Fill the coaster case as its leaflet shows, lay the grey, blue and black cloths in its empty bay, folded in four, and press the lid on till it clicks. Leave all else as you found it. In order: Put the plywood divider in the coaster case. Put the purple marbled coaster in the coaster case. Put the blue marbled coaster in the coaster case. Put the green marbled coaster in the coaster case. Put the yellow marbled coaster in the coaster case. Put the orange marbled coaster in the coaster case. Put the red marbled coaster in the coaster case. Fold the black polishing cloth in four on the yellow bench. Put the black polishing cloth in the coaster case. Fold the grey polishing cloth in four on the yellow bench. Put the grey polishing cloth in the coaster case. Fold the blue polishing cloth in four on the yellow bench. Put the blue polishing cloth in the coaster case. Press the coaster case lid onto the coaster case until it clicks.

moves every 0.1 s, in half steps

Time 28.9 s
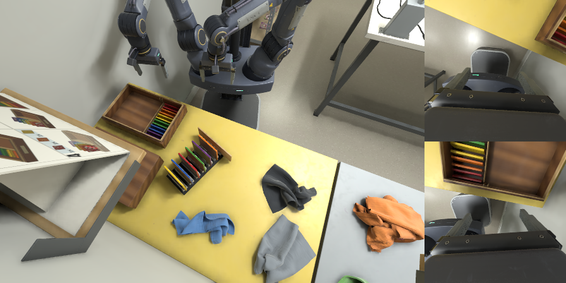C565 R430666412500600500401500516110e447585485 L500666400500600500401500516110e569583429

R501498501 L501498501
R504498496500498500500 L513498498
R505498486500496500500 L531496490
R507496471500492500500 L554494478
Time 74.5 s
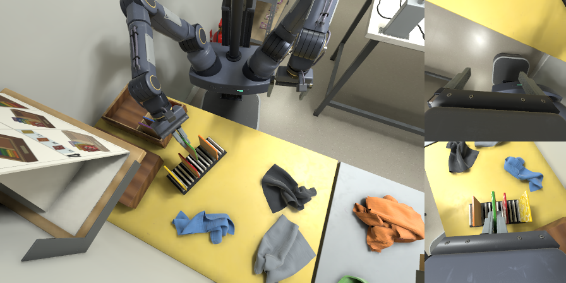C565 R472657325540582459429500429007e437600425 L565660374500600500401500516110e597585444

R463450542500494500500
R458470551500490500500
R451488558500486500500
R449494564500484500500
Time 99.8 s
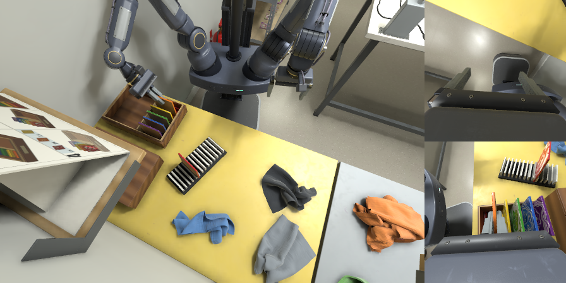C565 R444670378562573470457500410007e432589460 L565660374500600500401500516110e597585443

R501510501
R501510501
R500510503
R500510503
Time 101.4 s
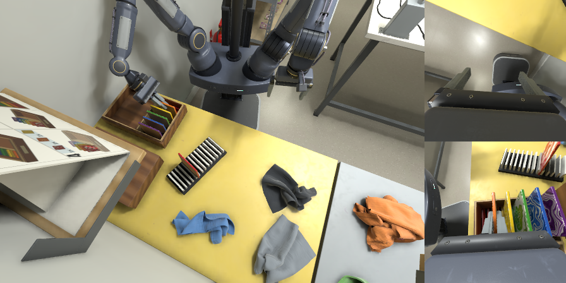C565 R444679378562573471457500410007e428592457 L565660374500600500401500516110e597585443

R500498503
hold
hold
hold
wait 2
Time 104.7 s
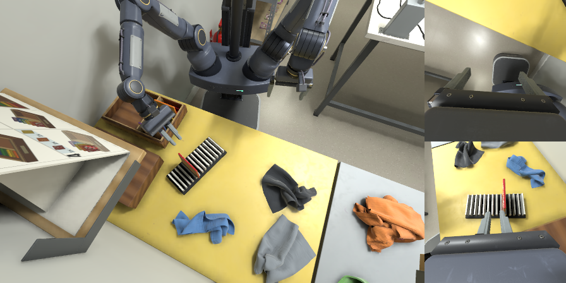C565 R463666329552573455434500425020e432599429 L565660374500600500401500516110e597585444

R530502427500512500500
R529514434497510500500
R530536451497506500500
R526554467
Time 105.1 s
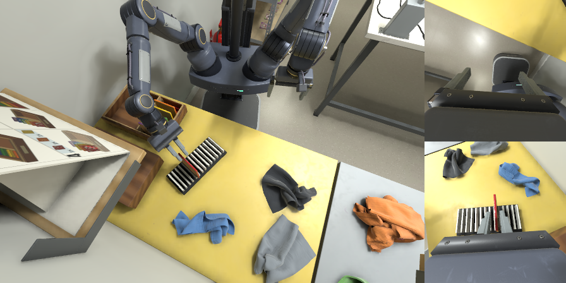C565 R469669315549573452430500429020e436605418 L565660374500600500401500516110e597585444

R519556482
R511542491500500500500
R504522498
hold
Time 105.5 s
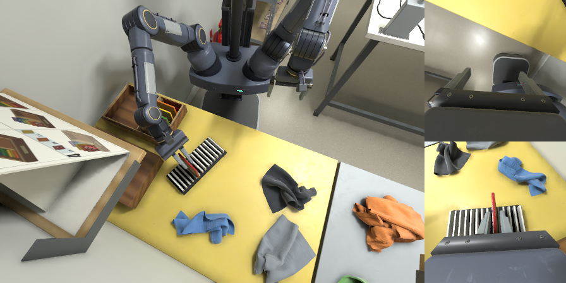C565 R472679312548573452429500429020e436609414 L565660374500600500401500516110e597585444

hold
hold
R500500503500500500494
hold
hold
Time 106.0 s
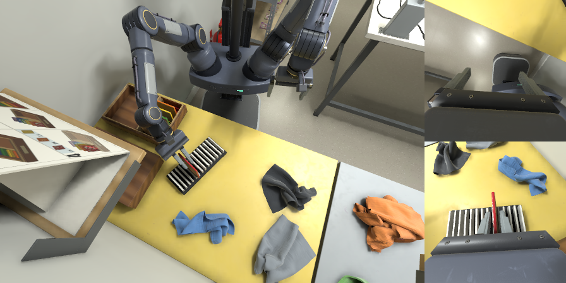C565 R472679312548573452429500429020e436609414 L565660374500600500401500516110e597585444

hold
hold
R500498500500500500495
hold
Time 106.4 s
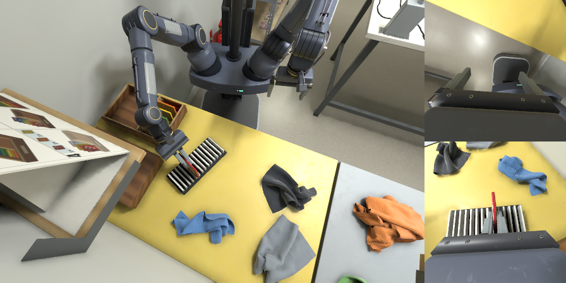C565 R472679312548573452429500429007e436609414 L565660374500600500401500516110e597585444

R501498501500500500497
hold
hold
R500498503
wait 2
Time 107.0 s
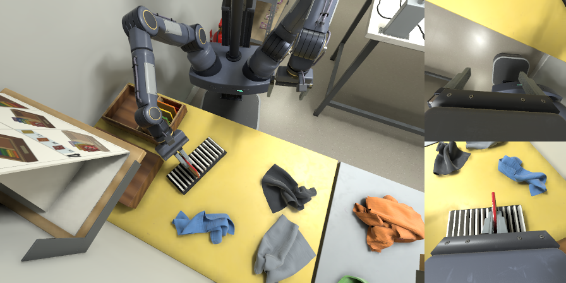C565 R472679312548573452429500429007e436609414 L565660374500600500401500516110e597585444

R500482503
R500462503
R495440506
R488428513
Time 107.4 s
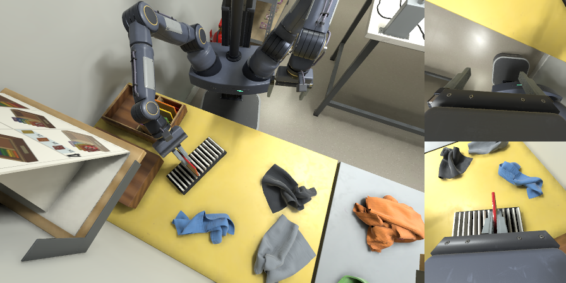C565 R471671313548573452429500429007e437606416 L565660374500600500401500516110e597585444

R477426523
R472428529
R469432532
R471432536
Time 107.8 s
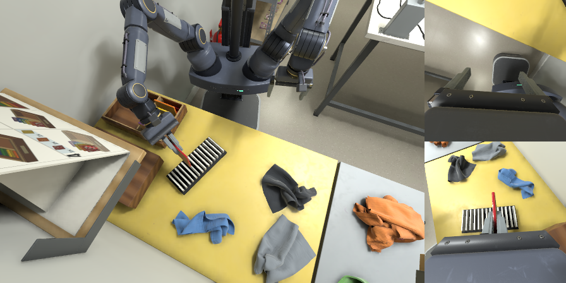C565 R466656318548573452429500429007e437601423 L565660374500600500401500516110e597585444

R473450548500496500500
R477468562500492500500
R478486574500490500500
R481494579500488500500
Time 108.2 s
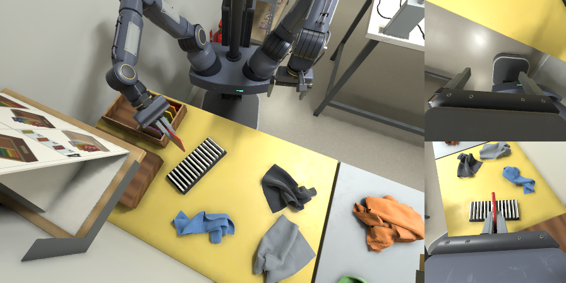C565 R460651331551573454433500426007e434596434 L565660374500600500401500516110e597585444

R482500580500488500500
R482500583500488500500
R482498583500488500500
R481498582500486500500
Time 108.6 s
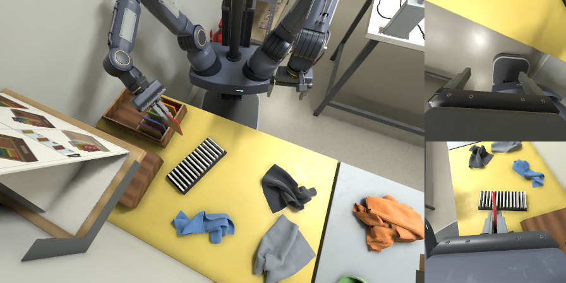C565 R457651348554573458439500420007e433592447 L565660374500600500401500516110e597585443

R481498582500486500500
R481498582500488500500
R481498582500488500500
R482500583500488500500
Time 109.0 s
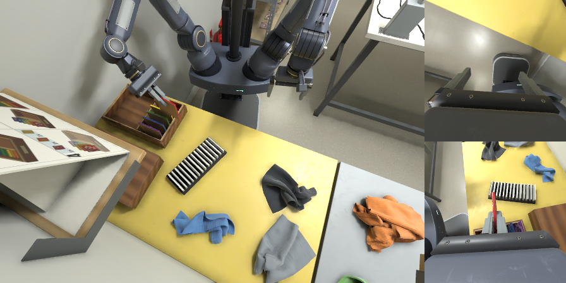C565 R453651362557573463446500416007e435588458 L565660374500600500401500516110e597585443

R482500583500486500500
R481498582501486501500
R481498582503488500500
R483504576501488499500
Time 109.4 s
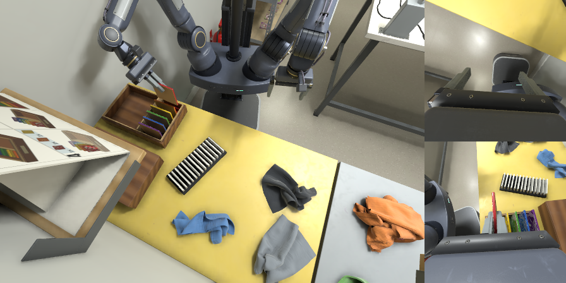C565 R449651379560573468454500411007e439586468 L565660374500600500401500516110e597585443

R489530552500492500500
R496554523
R499560507
R500546503
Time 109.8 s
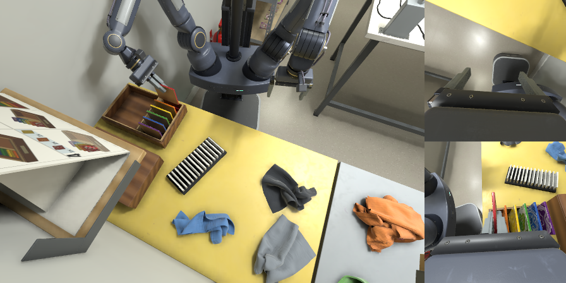C565 R448661386562573471457500410007e440586469 L565660374500600500401500516110e596585443

R500524503
hold
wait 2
R500500500
R500504500
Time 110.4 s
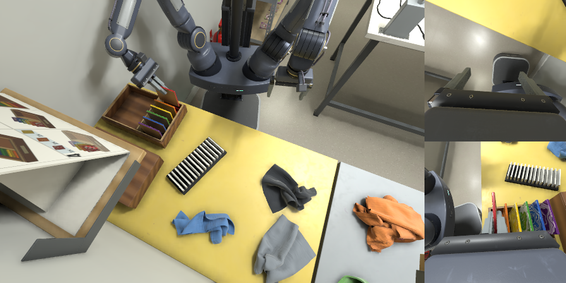C565 R448663386562573471457500410007e439586468 L565660374500600500401500516110e597585443

R501508501
R501510501
R501510501
R501510501
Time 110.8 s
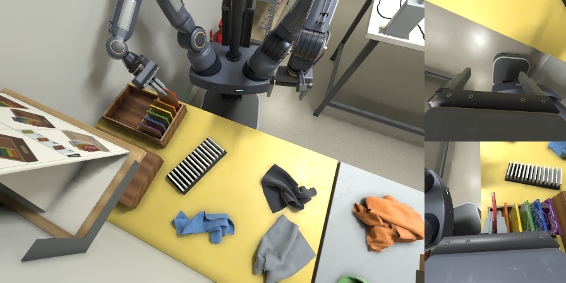C565 R448665385562573471457500410007e438586467 L565660374500600500401500516110e597585443

R500510503
R500510503
R500510503
R501510501
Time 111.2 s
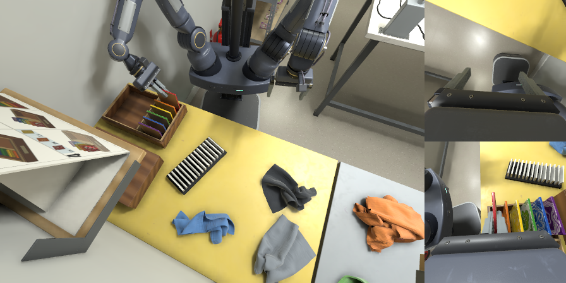C565 R448668385562573471457500410007e437587466 L565660374500600500401500516110e596585443

R501510501
R500510503
R500510503
R500510503
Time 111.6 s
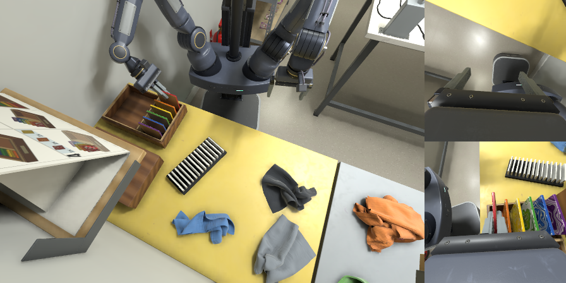C565 R448670385562573471457500410007e436587465 L565660374500600500401500516110e597585443

R501510501
R501510501
R501510501
R500508503
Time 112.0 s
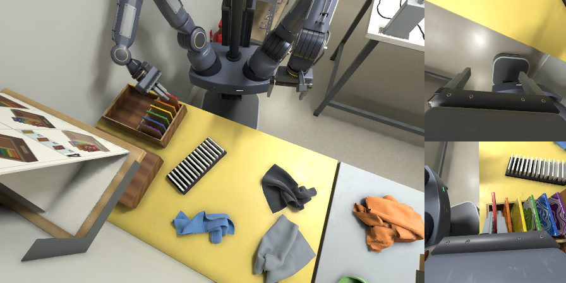C565 R448673385562573471457500410007e436587464 L565660374500600500401500516110e597585443

R500508503
R500510503
R500512503
R500510503
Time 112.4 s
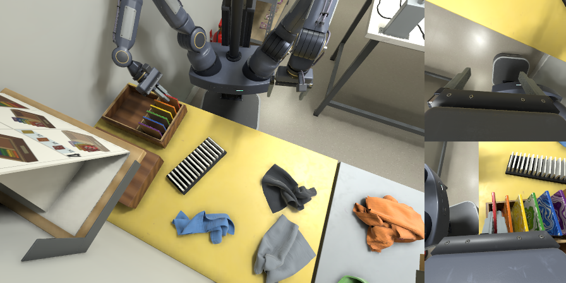C565 R448675385562573471457500410007e435588463 L565660374500600500401500516110e597585443

R501510501
R501510501
R499510501
R499508501
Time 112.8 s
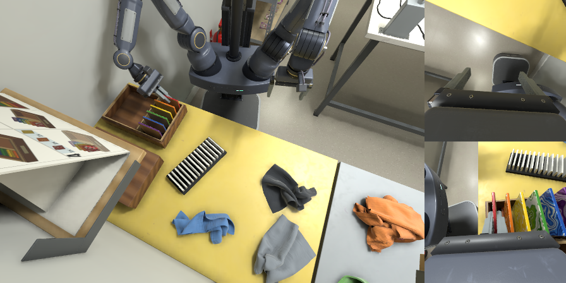C565 R448678385562573471457500410007e434588462 L565660374500600500401500516110e597585443

R500510503
R501510501
R501508501
R501498501
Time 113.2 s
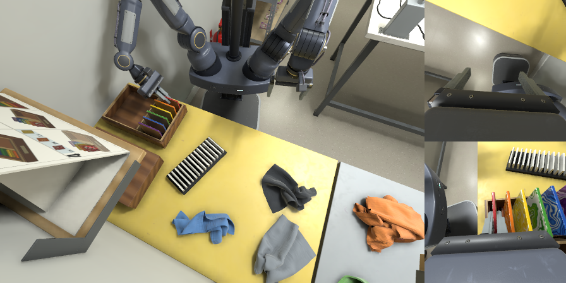C565 R448679385562573471457500410007e433589461 L565660374500600500401500516110e596585443

hold
hold
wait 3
R501498501500500500513
hold
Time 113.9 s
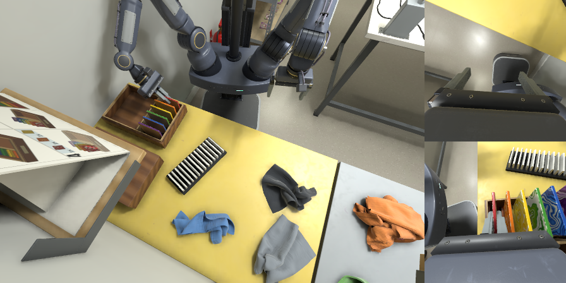C565 R448679385562573471457500410007e433589461 L565660374500600500401500516110e596585443

hold
hold
hold
hold
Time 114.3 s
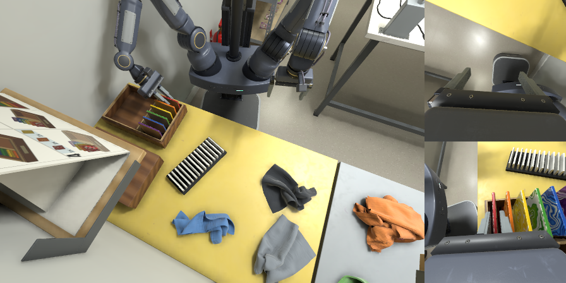C565 R448679385562573471457500410020e433589461 L565660374500600500401500516110e597585443

hold
hold
hold
hold
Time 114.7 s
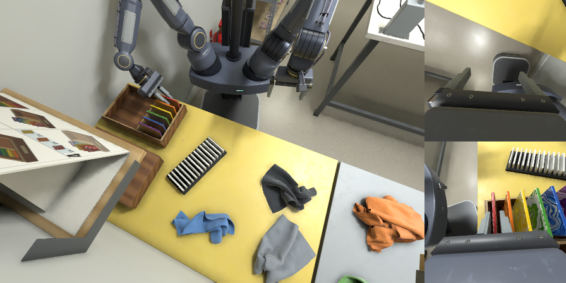C565 R448679385562573471457500410020e433589461 L565660374500600500401500516110e597585443

hold
hold
L500498503
R500490503e499490499 L500488503e500490500
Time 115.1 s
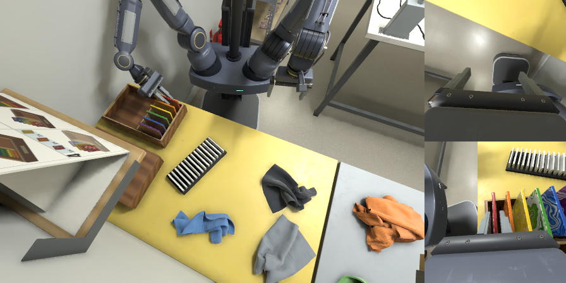C565 R448679385562573471457500410020e433589461 L565660374500600500401500516110e597585443

R500474503e499476499 L501474501e500474500
R500456503e500460500 L501458501e500460500
R501446501e503454503 L501448501e500456500
R501444501e503454503 L500444503e501456501
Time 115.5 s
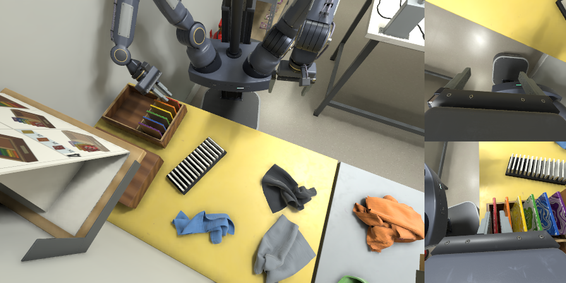C565 R448671385562573471457500410020e434582461 L565652374500600500401500516110e597578444

R501448501e501456501 L500448503e501456501
R500452500e500456500 L501454501e500456500
R500458500e499458499 L501458501e499456499
R500460503e499458499 L500460503e500458500
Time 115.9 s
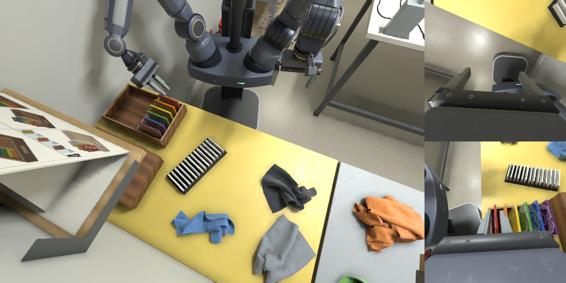C565 R448662385562573471457500410020e434573462 L565642374500600500401500516110e597569444

R500456503e500456500 L500456503e500456500
R500460503e498456496 L503462503e499456499
R501476501e494466492 L500476503e499464499
hold
